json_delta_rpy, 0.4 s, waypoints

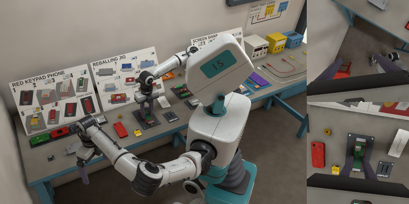R 469 -105 40, 0 0 -100, -57 -82 0, 37. L 425 412 173, 0 0 -100, 0 -100 0, 128. Base. Camera -124 954 1166, 35 -68 -65, -88 -47 1

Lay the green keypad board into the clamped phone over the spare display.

{"right": {"position": {"x": -0.1, "y": 0.0, "z": -1.1}, "rotation": {"roll": 0.1, "pitch": 0.0, "yaw": 0.1}, "grip": 0.39}, "left": {"position": {"x": 0.0, "y": 0.1, "z": 0.0}}, "base": {"forward": -0.1, "left": 0.0, "turn_left": 0.0}}
